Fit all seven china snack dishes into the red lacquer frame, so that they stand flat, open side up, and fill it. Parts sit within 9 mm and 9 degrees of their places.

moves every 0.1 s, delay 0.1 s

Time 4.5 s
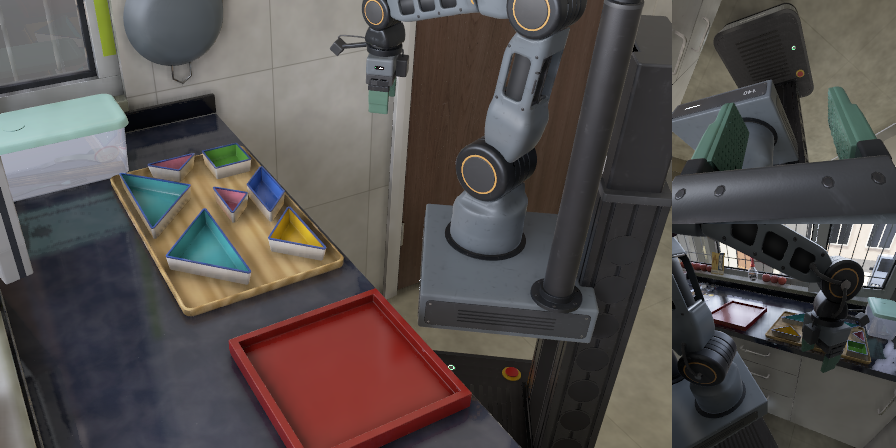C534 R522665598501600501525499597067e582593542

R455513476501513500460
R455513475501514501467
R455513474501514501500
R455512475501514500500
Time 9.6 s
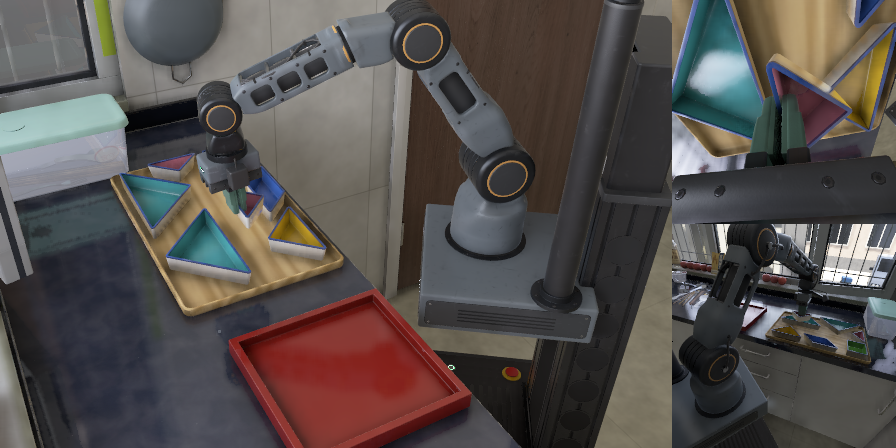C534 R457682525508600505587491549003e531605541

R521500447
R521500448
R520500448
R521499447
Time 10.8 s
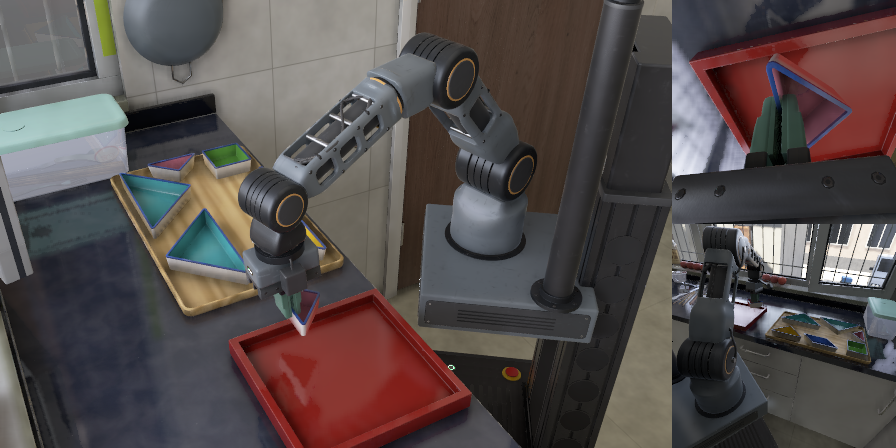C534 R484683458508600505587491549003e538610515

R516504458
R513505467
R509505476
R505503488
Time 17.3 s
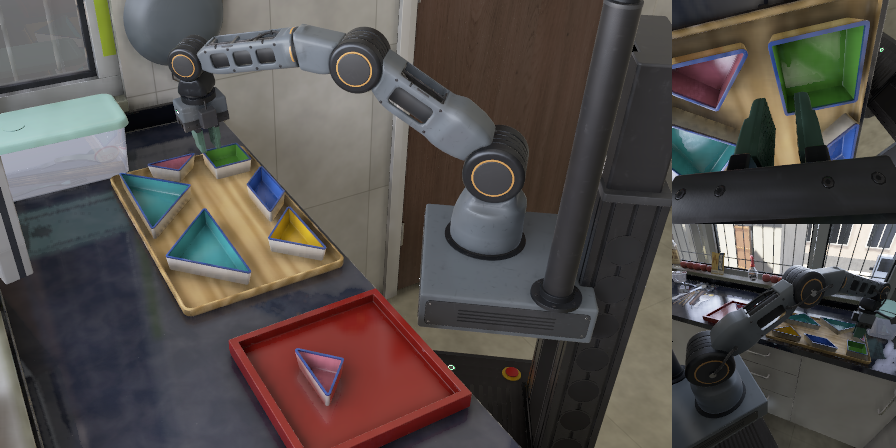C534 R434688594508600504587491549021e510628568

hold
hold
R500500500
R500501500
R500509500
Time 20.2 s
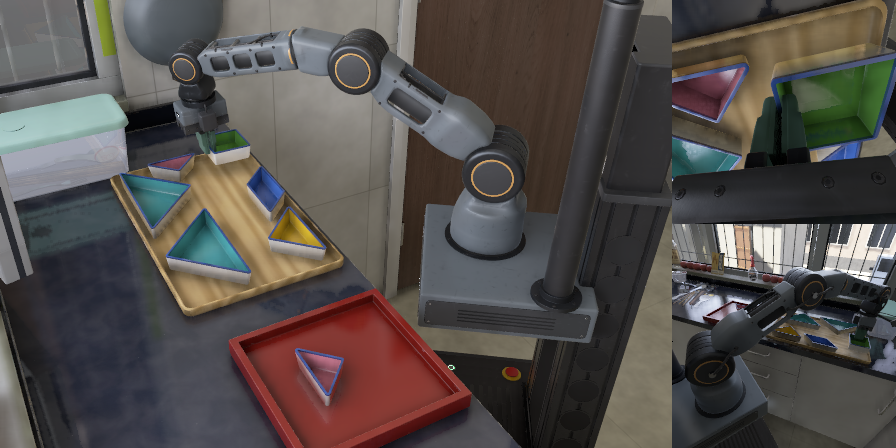C534 R433689594507600505587492549003e510629568

R511485472500505499500
R515489463499506499500
R518493456500507500500
R520495453500508500500
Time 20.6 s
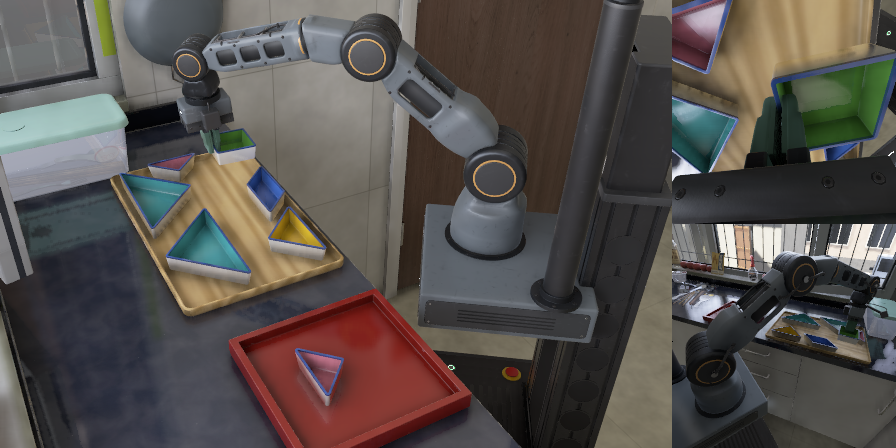C534 R439683581508600504590491542003e515620563

R521497451500508500500
R521498450499508499500
R520499450499508499500
R520500451500509500500
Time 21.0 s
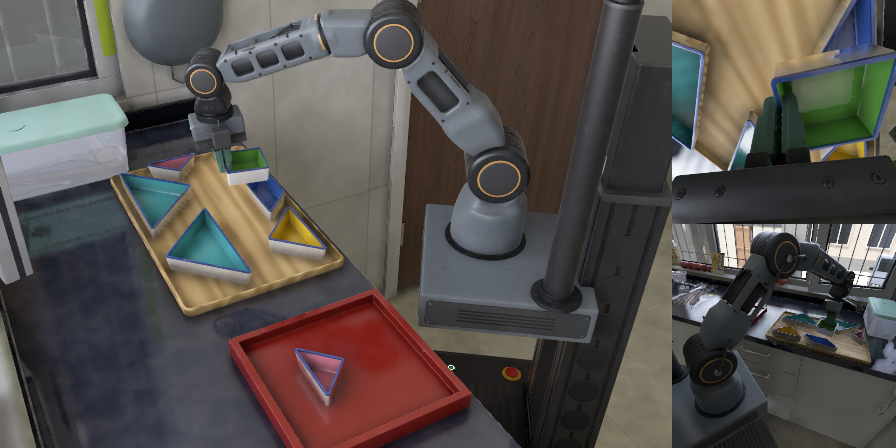C534 R448682560508600503595491530003e524610554

R520500450500509500500
R520499451499508499500
R520499450499508499500
R521499450500508500500
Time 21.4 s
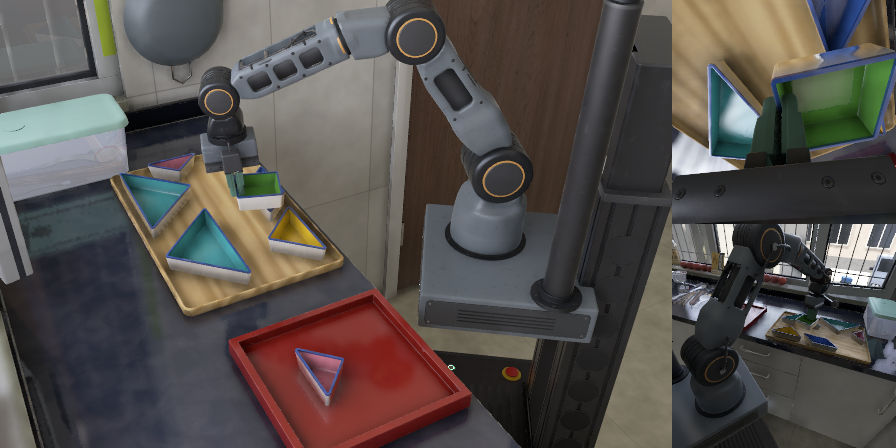C534 R456682539509600502598491518003e531605546

R521500451500508500500
R521500450499509500500
R520500450499509499500
R520499450499508499500
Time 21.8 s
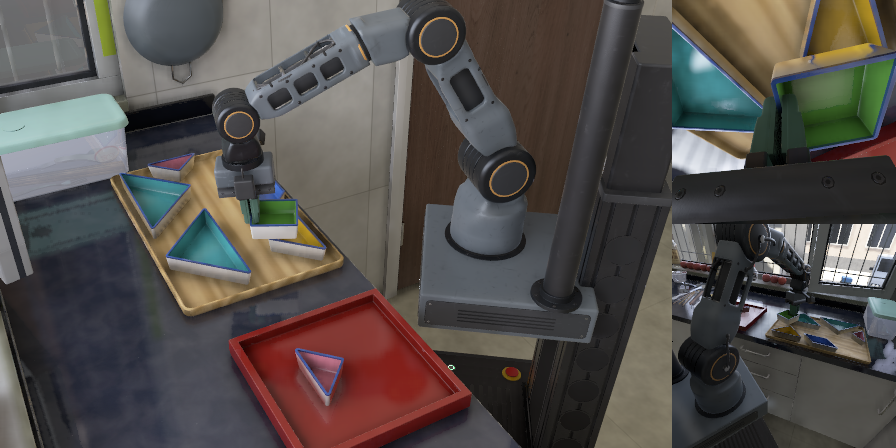C534 R465682518508600501600492505003e536602540

R520499451500508500500
R521499450500508500500
R521500450499508500500
R520501450499509499500
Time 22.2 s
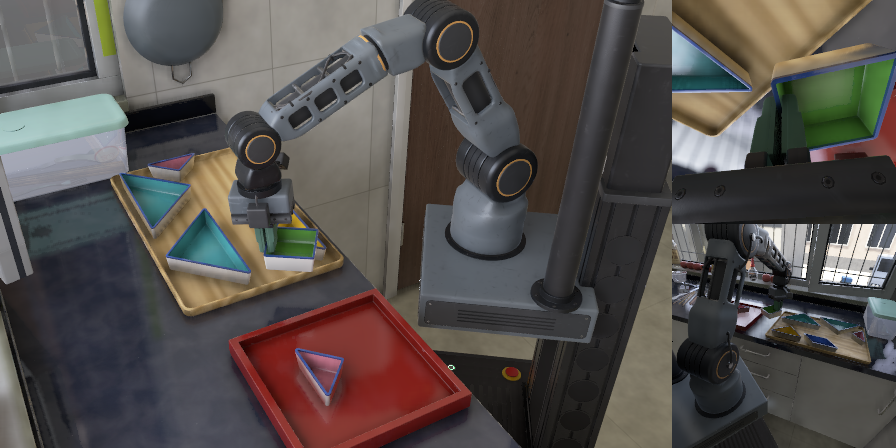C534 R474682497509600501599492493003e540602533

R520501450499509499500
R520502451500508500500
R519503455500507500500
R517504460499506500500
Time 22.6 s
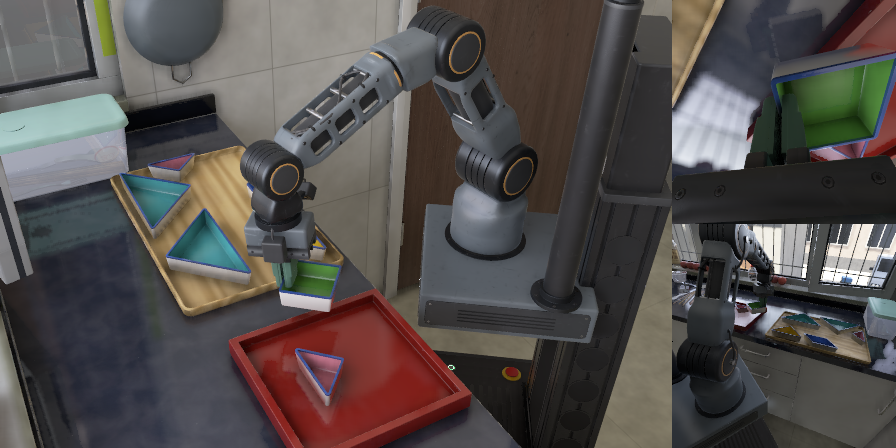C534 R483683476509600500598492481003e541603525

R513505468499505500500
R509505477499504500500
R504503489
hold
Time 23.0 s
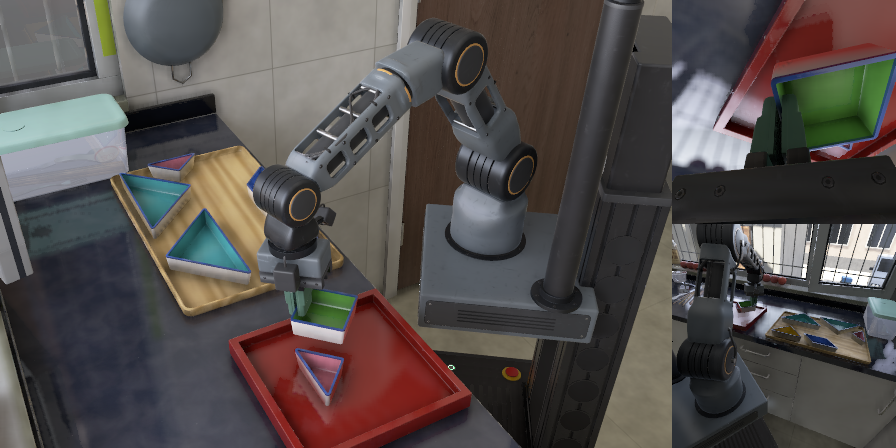C534 R488685463508600498596491474003e542606519

R500499500
hold
hold
hold
R501505501501501499500
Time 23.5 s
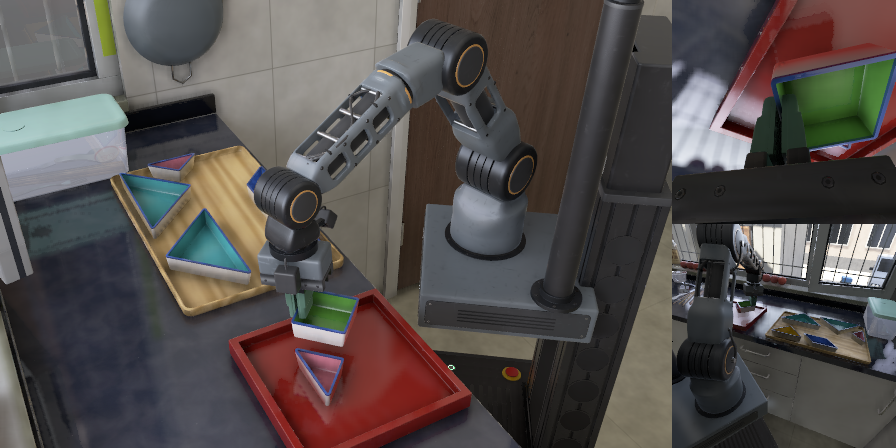C534 R488685463508600498596491474003e541606519

R502511501
R502516500501500499500
R501516499
R500516499
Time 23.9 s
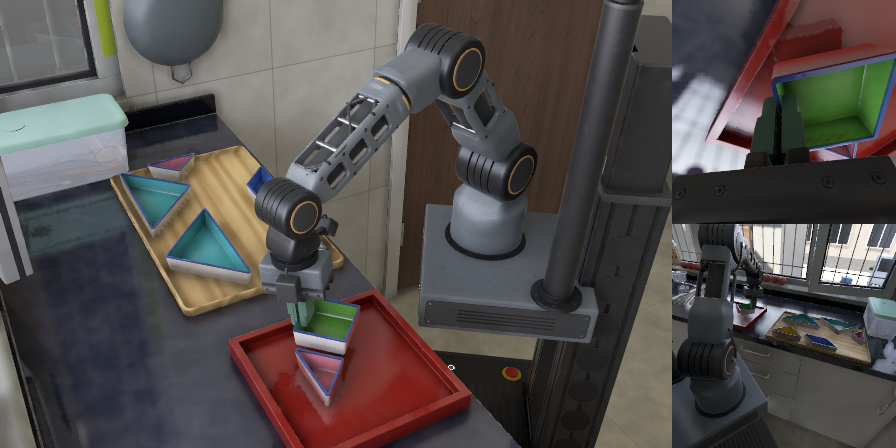C534 R489690463509600499596491473003e541607518

R499514499
R499511500
R499508500500500500518
hold
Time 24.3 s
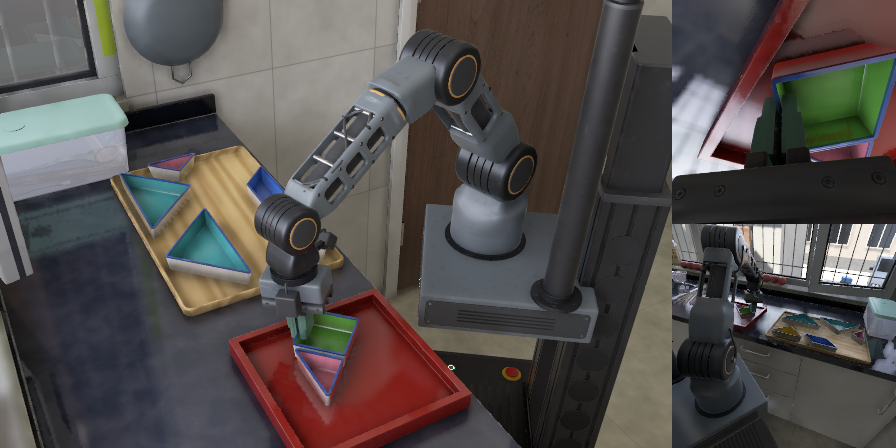C534 R488696463510600499596491473003e539609516

hold
hold
hold
hold
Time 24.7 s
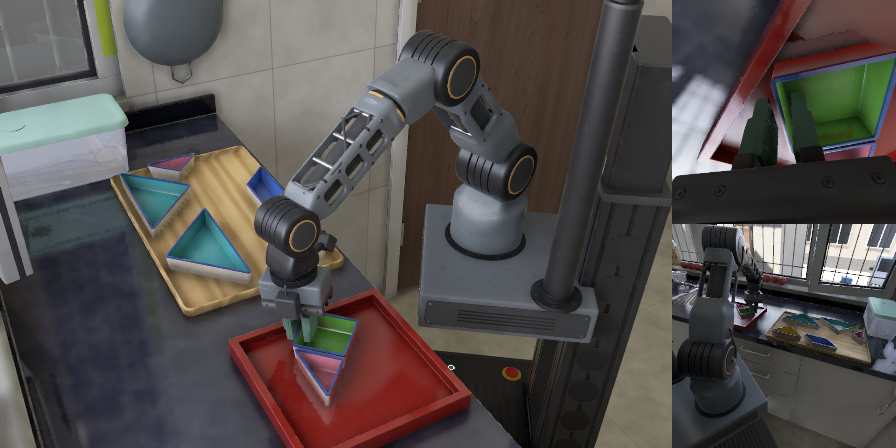C534 R488696463510600499596491473020e538609516

hold
hold
R500489500
R499479502
R495476509
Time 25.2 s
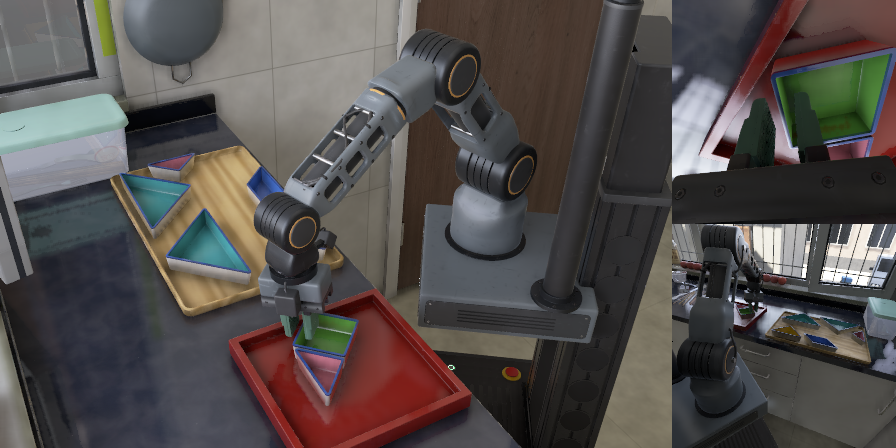C534 R488693463509600499596491473021e539609516

R489480517500500501500
R482484526
R477488534501500502500
R472492541501500502500
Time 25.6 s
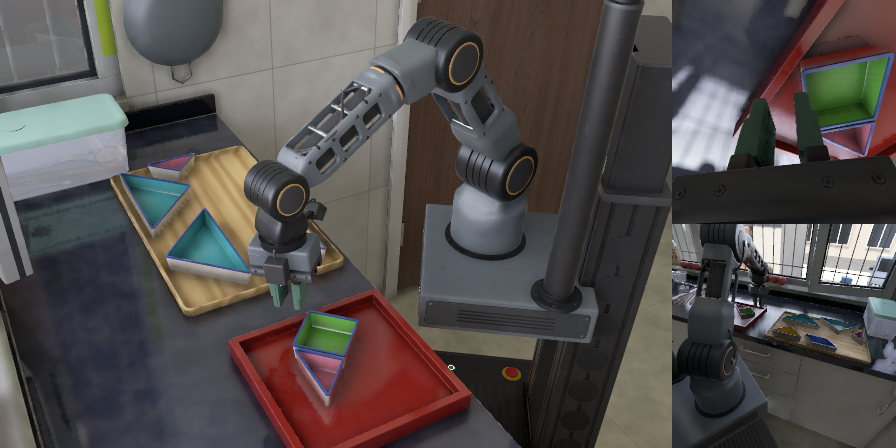C534 R482685471508600499596492473021e540606521

R469495545501500503500
R468498546501500503500
R468499546501500503500
R468500547501500503500
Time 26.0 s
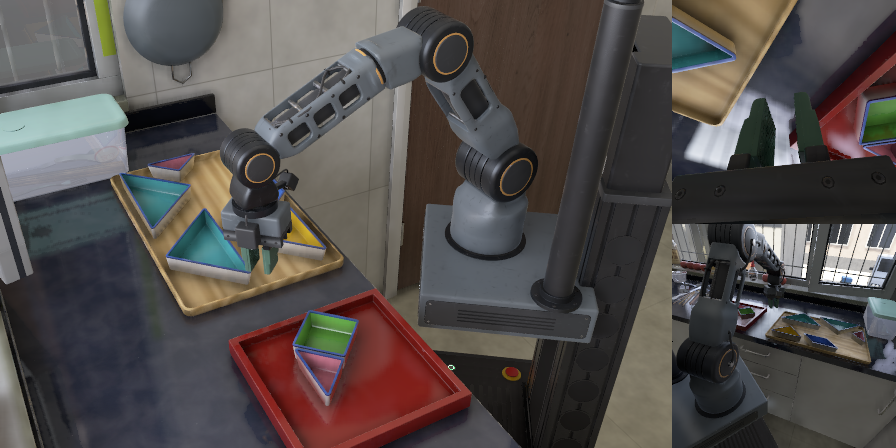C534 R469683490504600500596496473021e537605528

R468500546501500503500
R467500547501500503500
R468500546501500503500
R468500547501500503500
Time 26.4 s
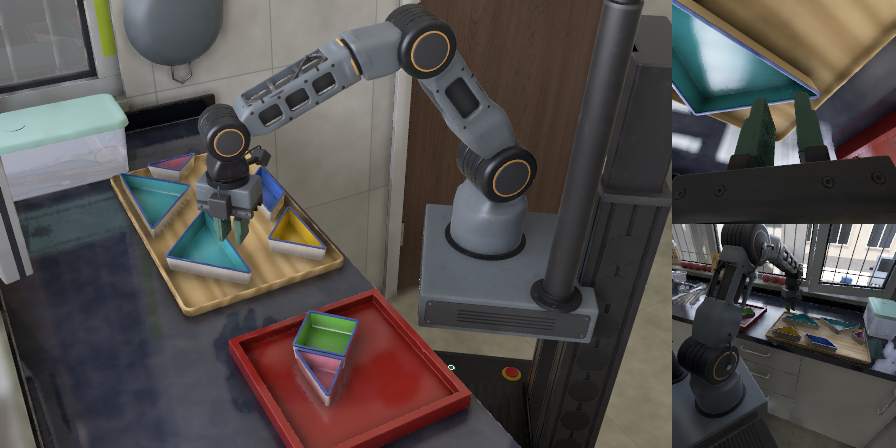C534 R455683510500600501596500473021e532606534

R468500547501500503500
R468501546501500503500
R468501546501500503500
R468503547501500503500
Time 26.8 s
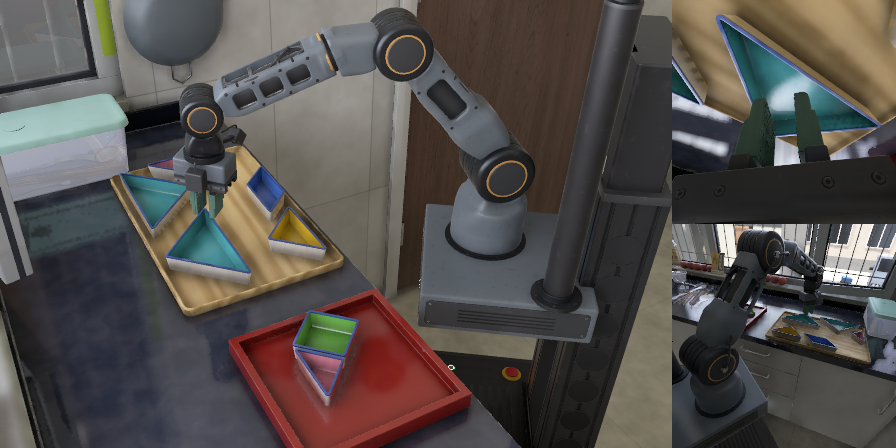C534 R442684530496600502596504473021e525610541

R469504546501500503500
R470506543501500503500
R473507537501500503500
R479509529501500503500
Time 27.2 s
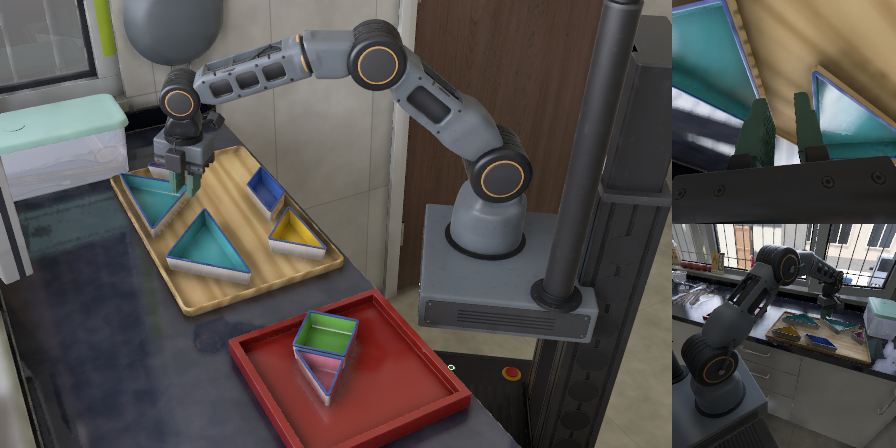C534 R429686549493600503596508473021e516617548

R486509521
R493506510
R497503503
hold
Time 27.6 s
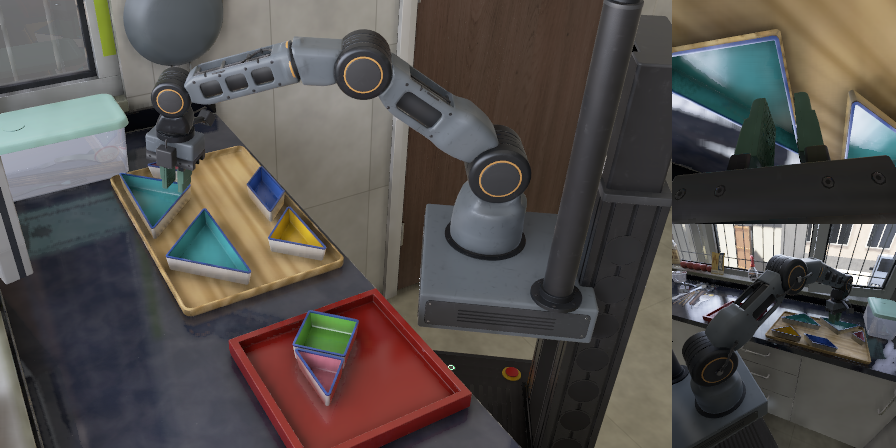C534 R423689556491600503596510474021e511623552

hold
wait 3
R501499499
hold
hold
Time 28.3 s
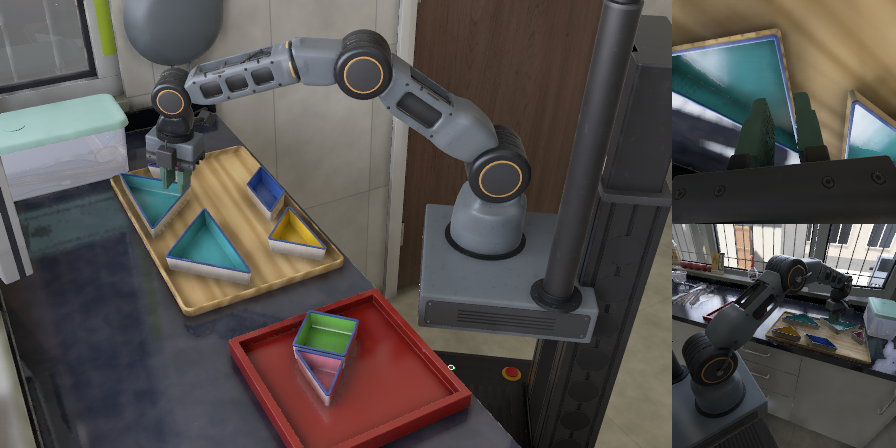C534 R424689556491600504596510474021e511623551

hold
R499509500
R499518500
R499521500500501500500
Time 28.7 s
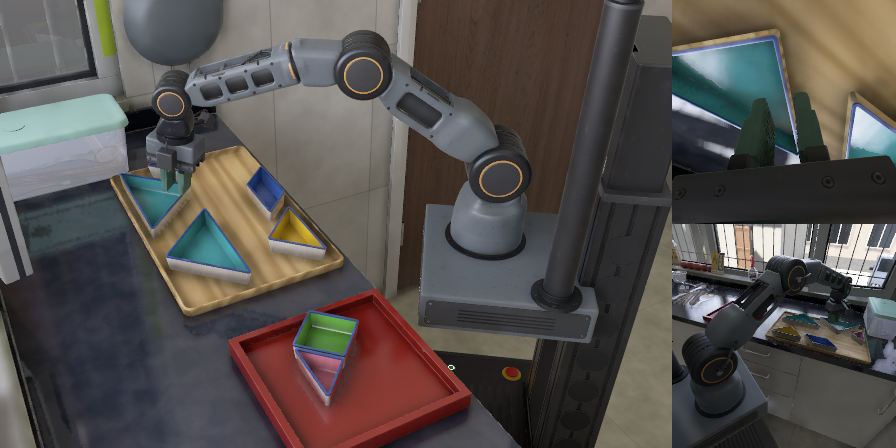C534 R424691556491600504596510474021e511623551

R500517500
R500514500
R500510500
R500505501
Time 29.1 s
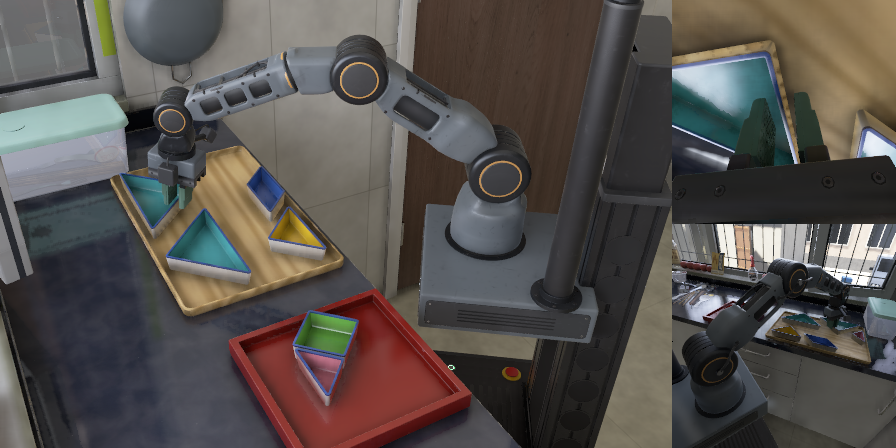C534 R423698556491600504596510473021e510625551

hold
R500500500
R500499500500500500479
hold
R500500500
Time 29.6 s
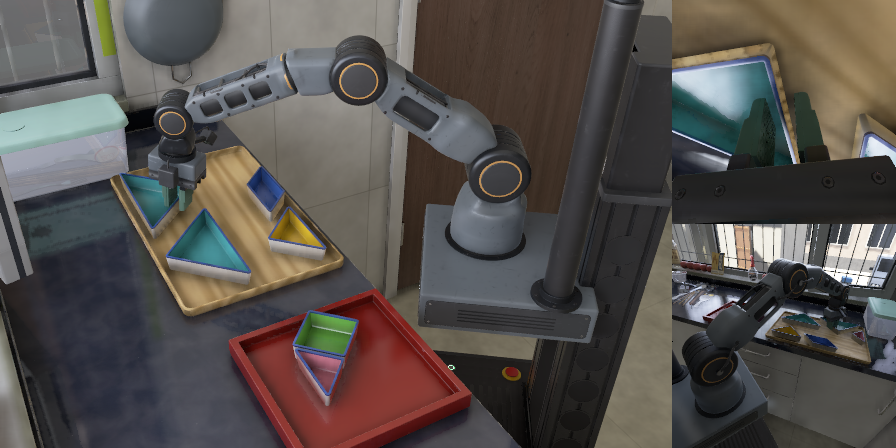C534 R423699556491599504596510473021e509626551

hold
hold
hold
hold
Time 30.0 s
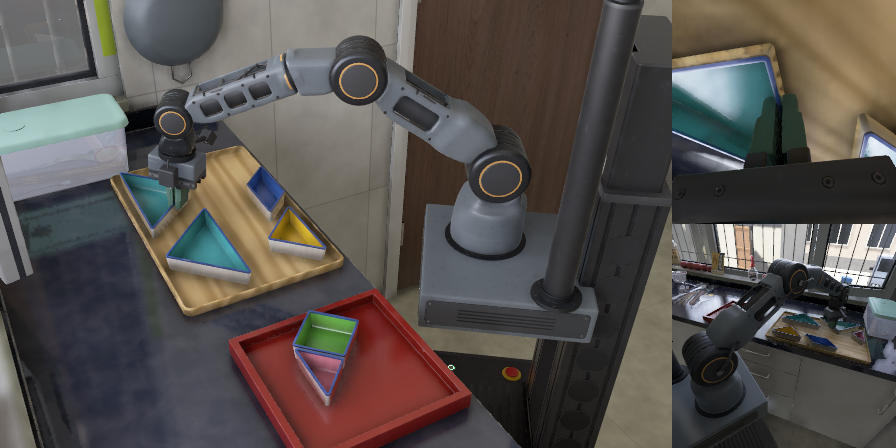C534 R423699556491600504596510473003e509626551

hold
R500493500
R500485500
R499475500
R501470499500499501500
R506473493500497501500
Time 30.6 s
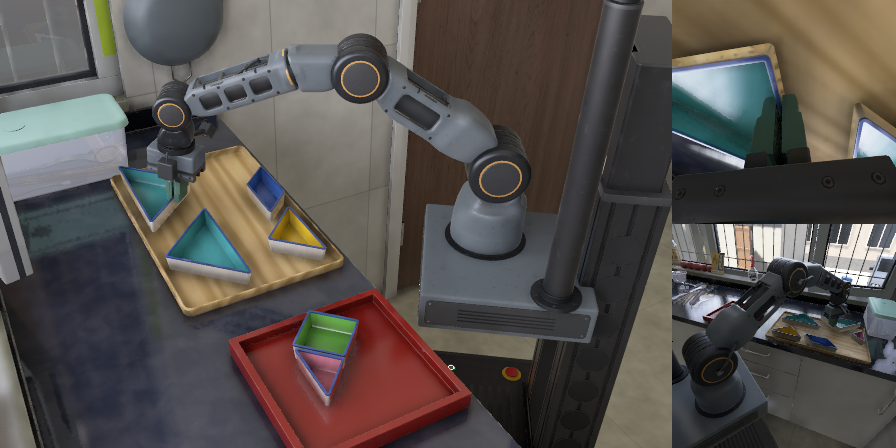C534 R423693556491600504596510473003e510625551

R512479485500494500500
R519486476500491500500
R526489468500488500500
R531492462500485500500
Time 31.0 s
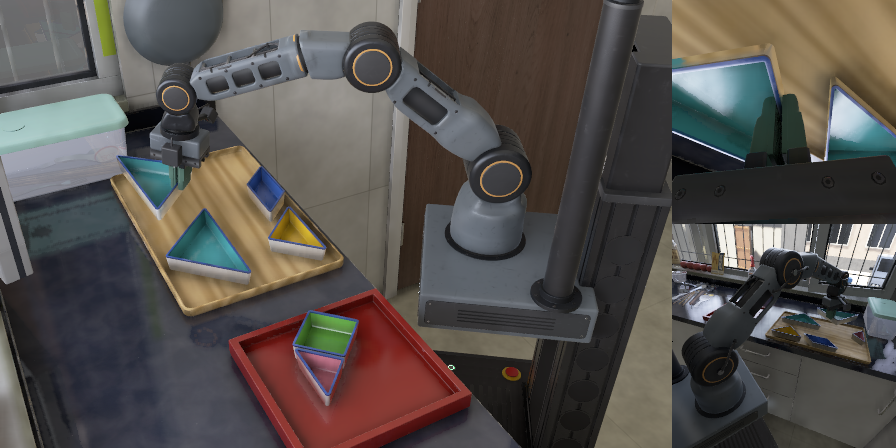C534 R428684550491600503598510481003e516618549

R534495458500483500500
R535497457500483500500
R536498457500483500500
R536499457499483500500
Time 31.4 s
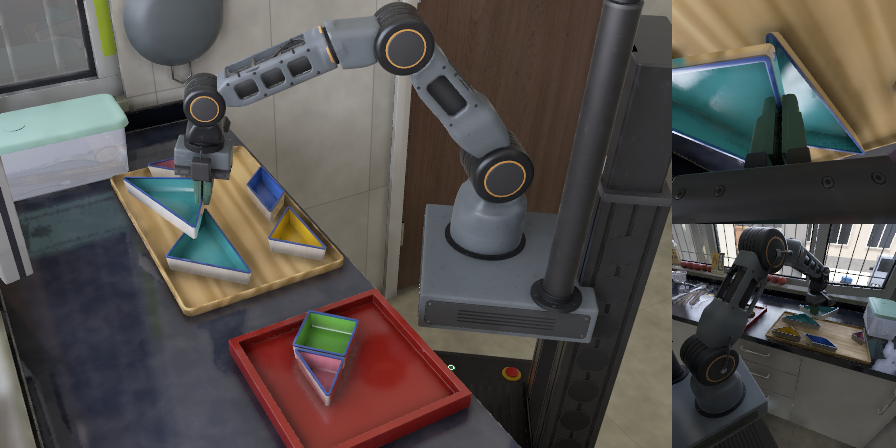C534 R442682533490600501599510504003e527608543

R535499457499483500500
R535499457500483500500
R535499457500483500500
R536499457500483500500
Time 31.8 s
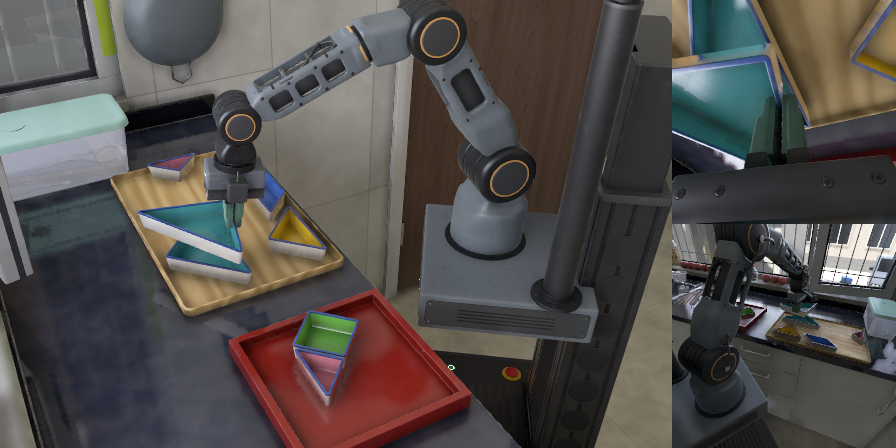C534 R458682514490600498595510530003e538602539

R535499456499483500500
R535500456499483500500
R535500457500484500500
R536499456500483500500
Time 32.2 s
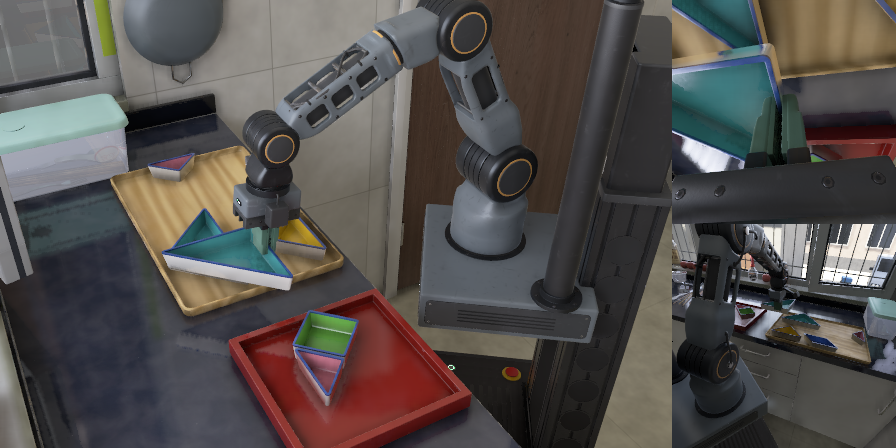C534 R473682496491600495585510552003e546599535

R536499456499483500500
R536499456499483500500
R535499456499483500500
R535499456499483500500
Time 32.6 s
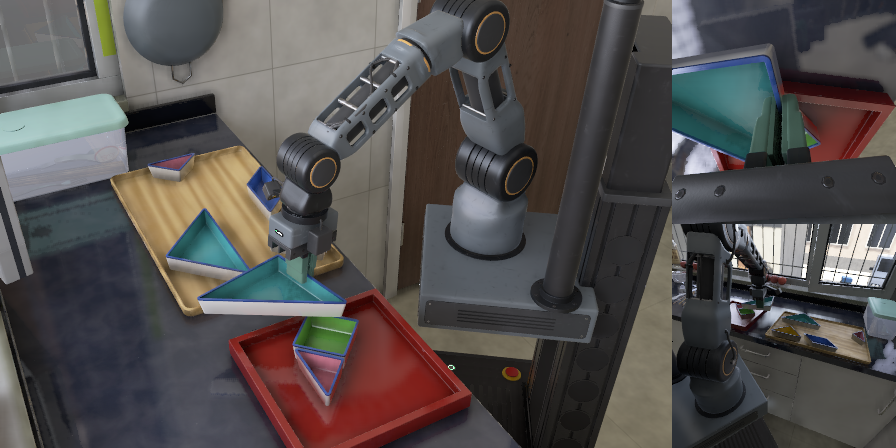C534 R488682478493600494569510572003e551598531

R535500456499483500500
R536500456500483500500
R535502457500483500500
R532503460499485500500
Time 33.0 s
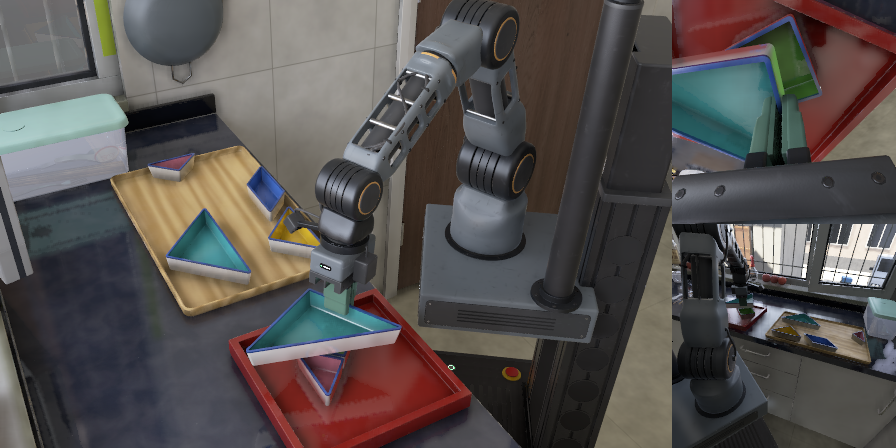C534 R504683459495600492548509587003e554599524

R529503464499487499500
R523504471499489499500
R516505480499492500500
R508503490499496500500
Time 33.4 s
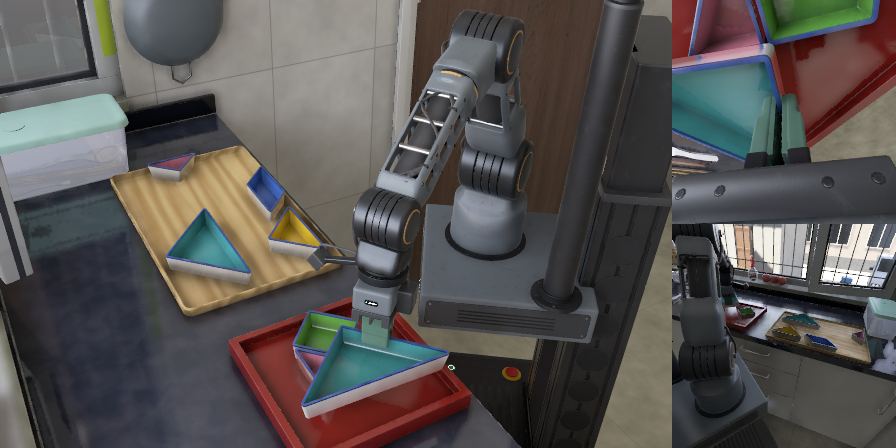C534 R516684445497600491530509595003e556601517

hold
R500499499
hold
R500500500
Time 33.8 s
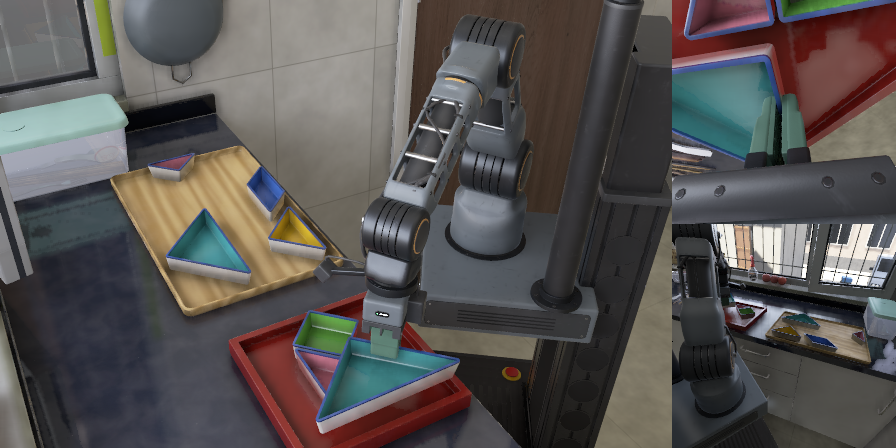C534 R518685442497600491527510596003e556602515

R499505500
R499510500499500501500
R498514501
R498516501
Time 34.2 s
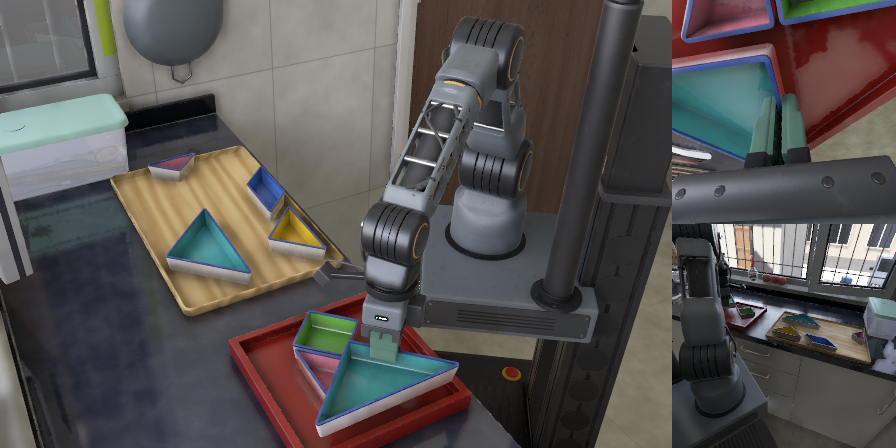C534 R518688442497600491527510596003e556603515

R498516500
R499514499
R500510498
R500507499500500500518
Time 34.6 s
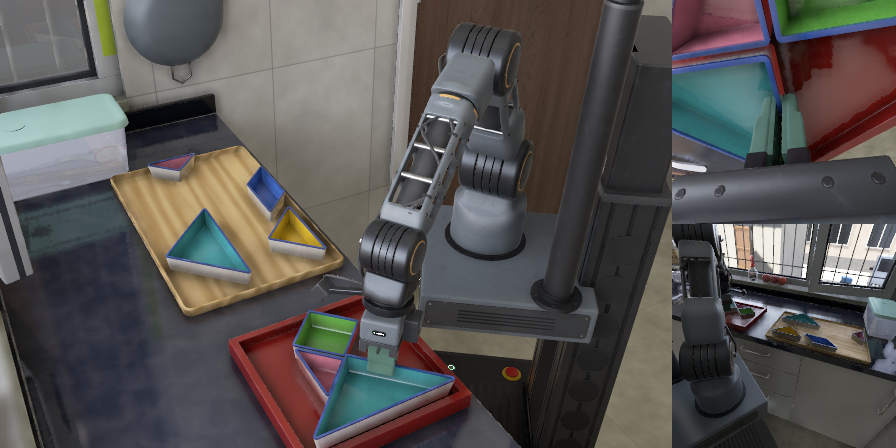C534 R517694442497599490527510596003e554604512

R500503499
hold
hold
hold
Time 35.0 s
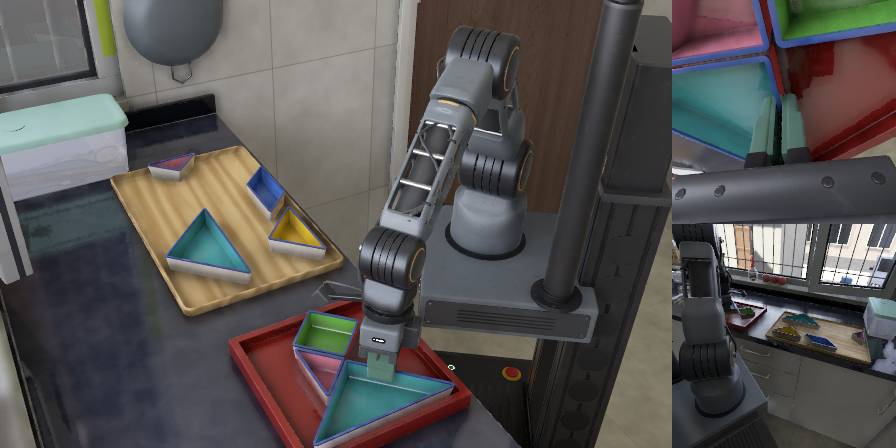C534 R517696441497600491527510596003e554605511

hold
hold
hold
R500489500
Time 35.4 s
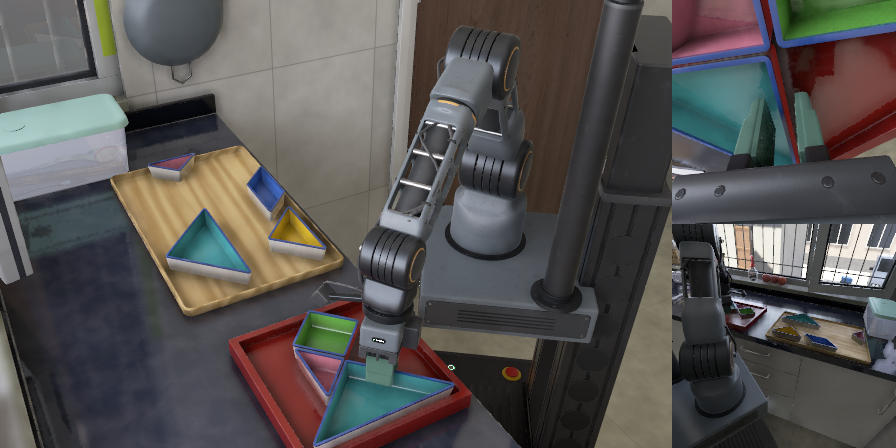C534 R517696441497599490527510596021e554605511

R500479502
R497475509500497500500
R492480518500494500500
R487484528500491500500
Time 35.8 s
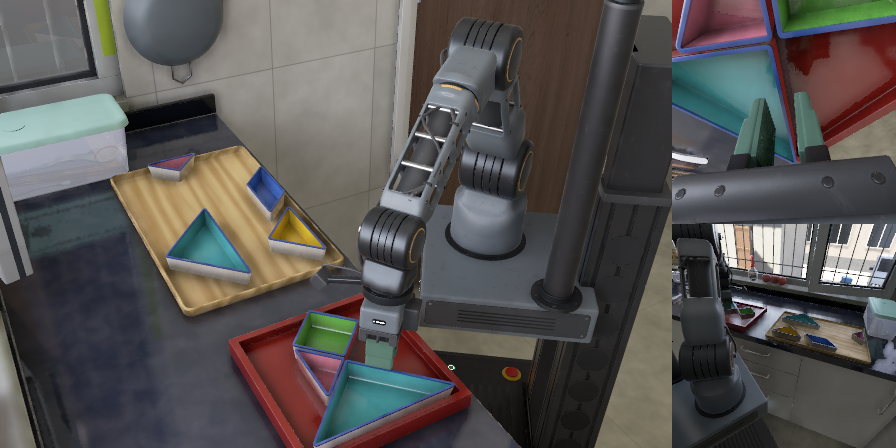C534 R516688444497599490524510597021e555603514

R484488537500488500500
R480492544501485500500
R478495549501484500500
R478497551501483500500
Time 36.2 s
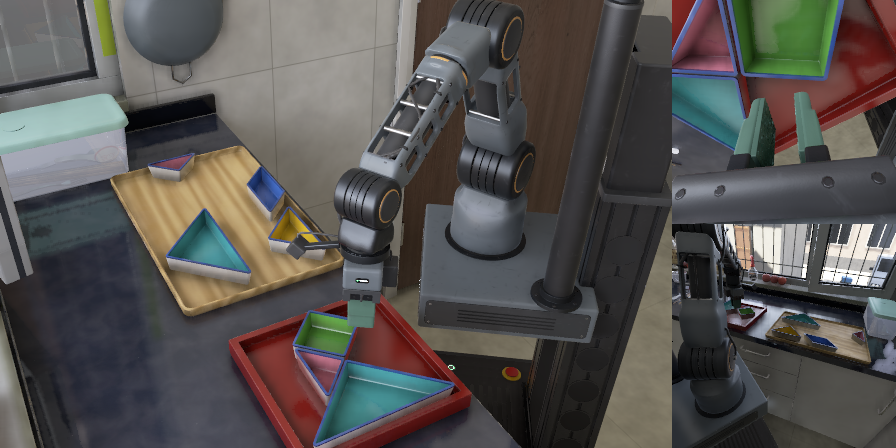C534 R509684460499599490505510599021e556598525

R478499551501483500500
R478500551501483500500
R477501551501483500500
R477500551501483500500
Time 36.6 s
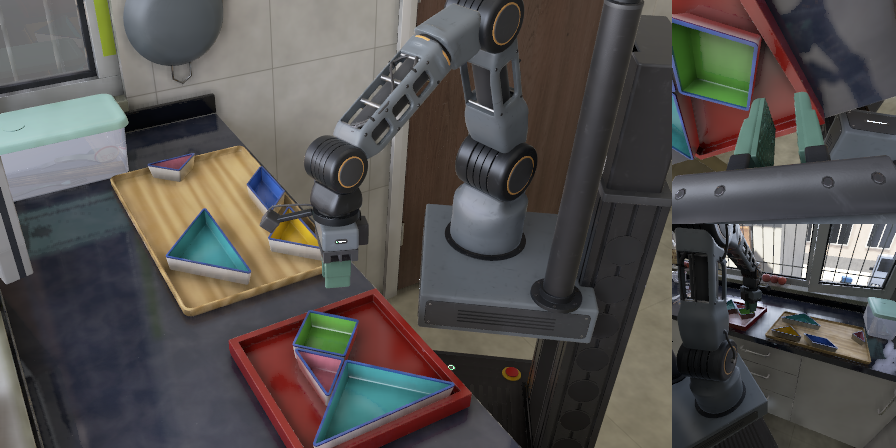C534 R500683482502599490480510597021e557595534

R477500551501483500500
R477500552501483501500
R477501552501483501500
R477501551501483500500
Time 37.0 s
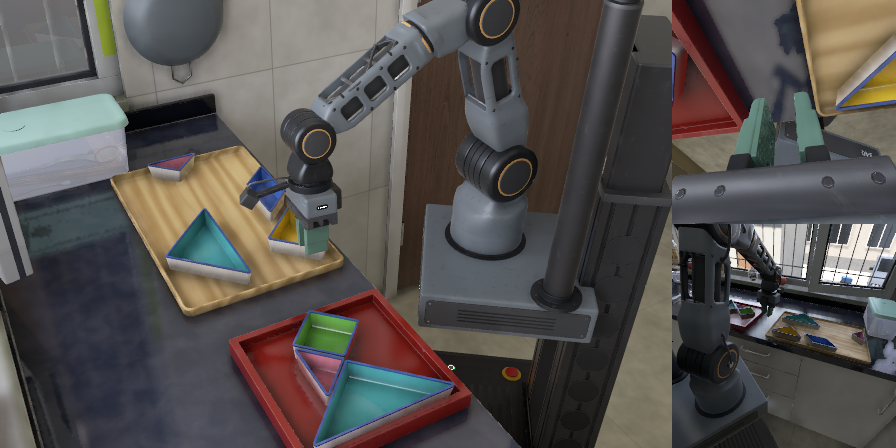C534 R490683503504599491456510589021e556595540

R477500551501483500500
R477500552501483500500
R477500552501483500500
R477501552501483500500
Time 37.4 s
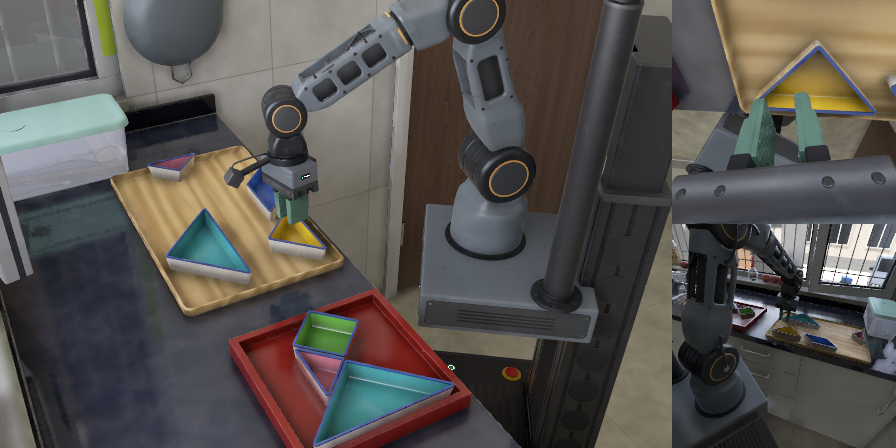C534 R481683525506599492435510575021e552595544

R477501551501483501500
R477501552501482501500
R476502552501482501500
R477503552502483500500
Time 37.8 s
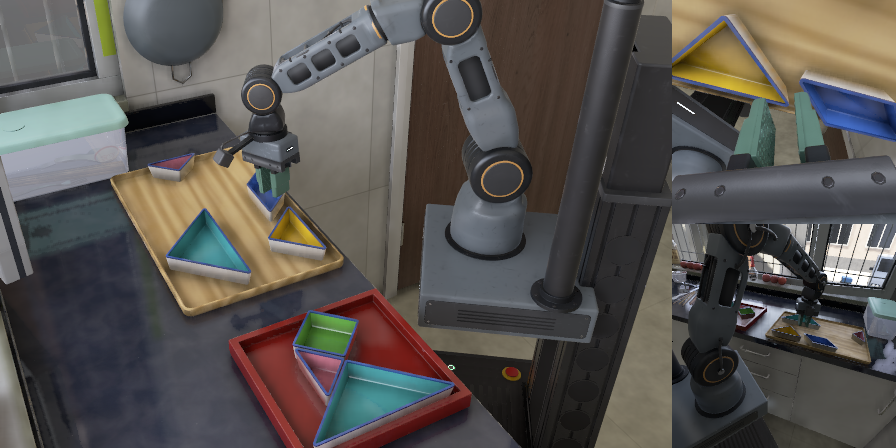C534 R471683547507600494418510556021e545597549

R477504551502484500500
R479506547501485500500
R481508542500486501500
R485510533501489501500
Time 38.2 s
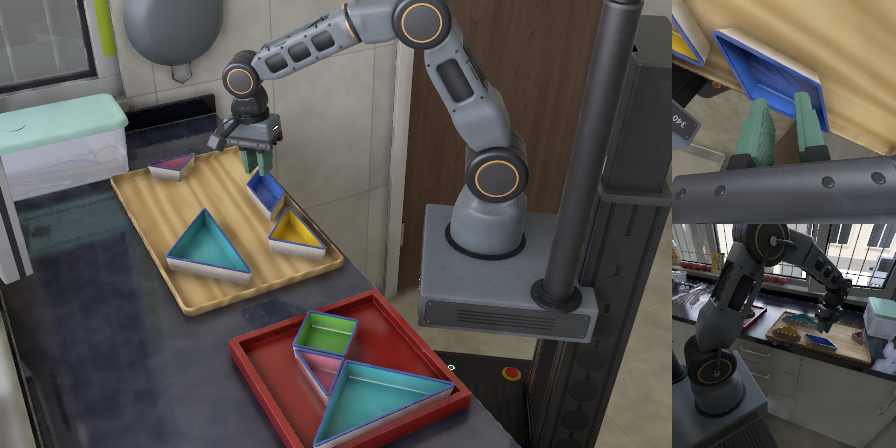C534 R462685567509600496407509536021e536602555

R489510524501492500500
R493506513
hold
R500500500
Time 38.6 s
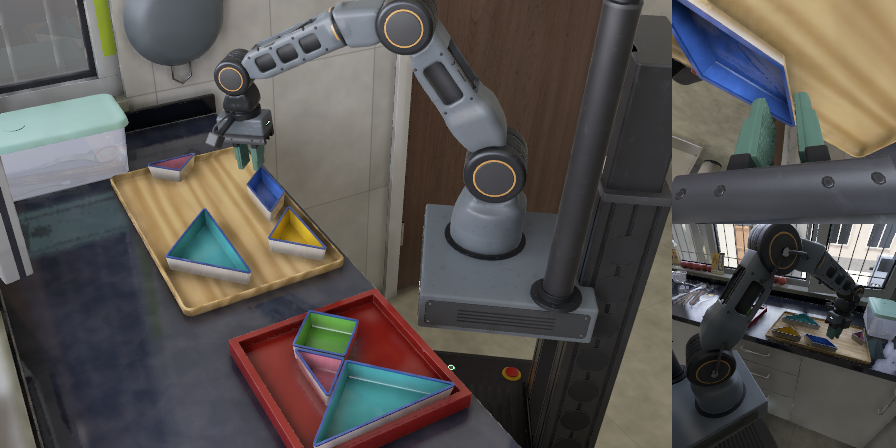C534 R458688576509600497404509527021e530606560

hold
R500502500
R500509499
R500517498
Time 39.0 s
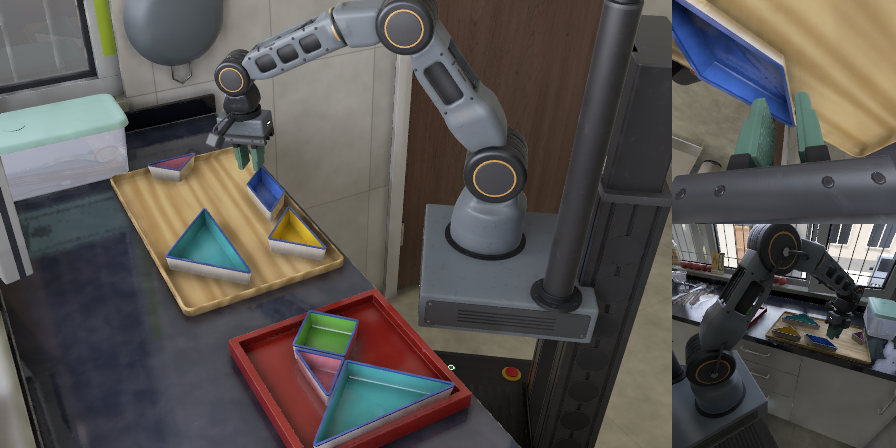C534 R458689576509600498404509527021e530606560

R500520499
R500518500
R500514500
R500509500
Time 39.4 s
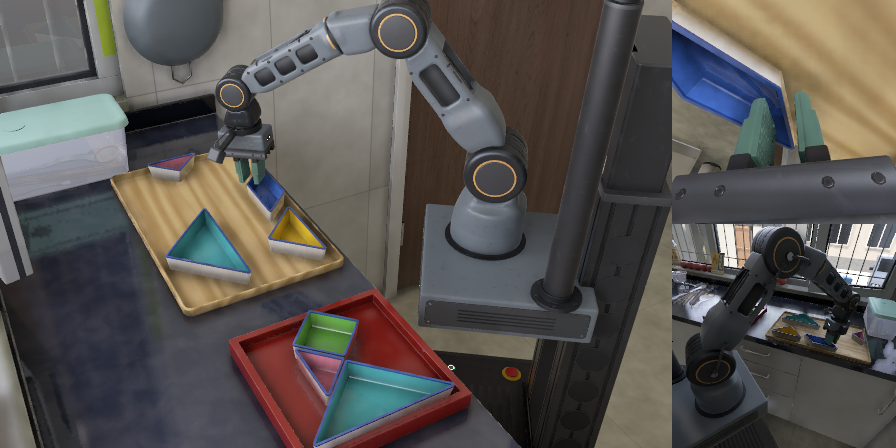C534 R458697575509600498404509527021e527608560

hold
R500501500
R500500500500500500479
hold
hold
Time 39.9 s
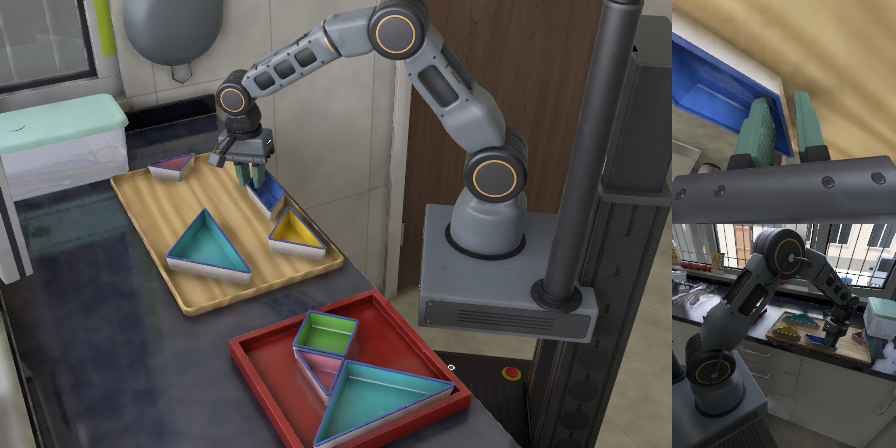C534 R458699575509600498404509527021e526609560

hold
hold
hold
hold
